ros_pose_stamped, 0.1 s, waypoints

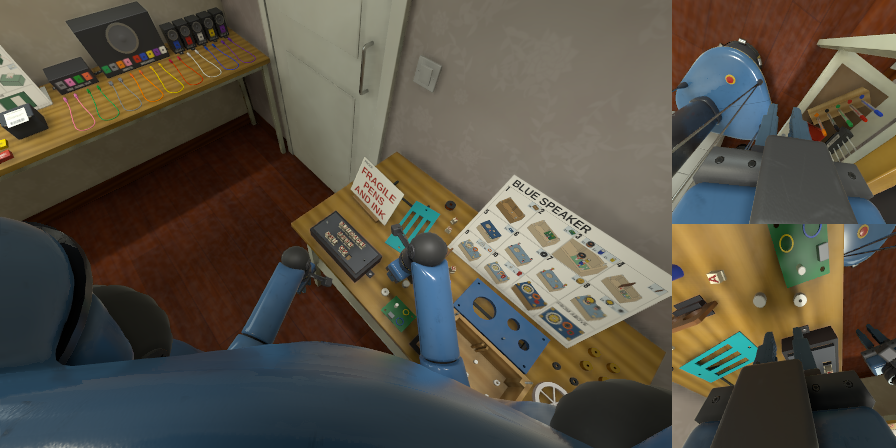R 392 -114 854, 12 10 -99, -67 74 0, 26. L 356 167 698, 0 0 -100, 93 -36 0, 20. Base. Camera 96 11 1587, 50 9 -86, 17 -98 0
right_pose: {position: {x: 0.3922, y: -0.1141, z: 0.8542}, orientation: {x: -0.357, y: 0.931, z: 0.027, w: 0.075}}
right_gripper: {position: 0.0263}
left_pose: {position: {x: 0.3556, y: 0.1666, z: 0.6976}, orientation: {x: 0.823, y: 0.568, z: 0.002, w: 0.000}}
left_gripper: {position: 0.0202}
base: {forward: 0.0000, left: 0.0000, turn_left: 0.000}

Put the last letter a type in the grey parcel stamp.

right_pose: {position: {x: 0.3802, y: -0.1843, z: 0.8428}, orientation: {x: -0.340, y: 0.939, z: 0.017, w: 0.053}}
left_pose: {position: {x: 0.3559, y: 0.1667, z: 0.6978}, orientation: {x: 0.827, y: 0.562, z: 0.001, w: -0.001}}
base: {forward: 0.0001, left: 0.0005, turn_left: 0.000}
